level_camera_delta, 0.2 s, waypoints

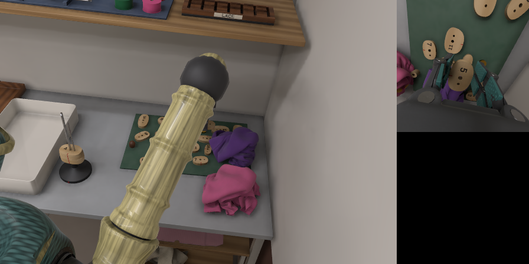R 87 928 1085, 1 100 0, 10 0 100, 49. Base. Camera 1058, 5 67 74, 100 -8 0

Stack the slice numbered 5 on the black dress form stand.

R449477469499501501492 B500500500
